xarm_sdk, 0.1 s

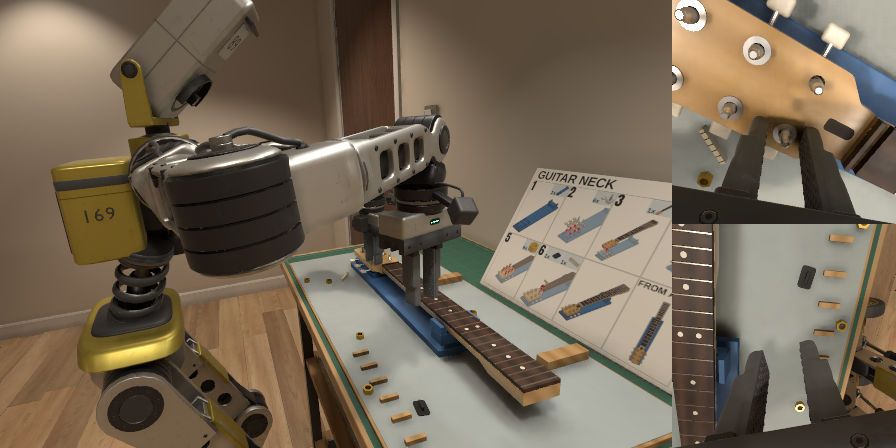R 338 -389 163, -1 0 -100, -98 -19 1, 25. L 476 -4 70, 0 1 -100, 13 -99 -1, 25. Base. Camera 39 -797 402, 38 89 -26, 91 -41 -8
right.set_servo_cartesian([337.8, -388.5, 163.4, 179.6, -0.2, -79.3])
right.set_gripper_position(191)
left.set_servo_cartesian([475.8, -4.0, 70.0, -179.7, 0.0, 7.3])
left.set_gripper_position(192)
base.move(0.0, 0.0, 0.0)

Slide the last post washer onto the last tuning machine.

right.set_servo_cartesian([335.5, -393.3, 161.4, 179.6, -0.2, -79.3])
right.set_gripper_position(177)
left.set_servo_cartesian([475.8, -4.0, 75.0, -179.7, 0.1, 7.3])
base.move(0.0, -0.1, 0.0)
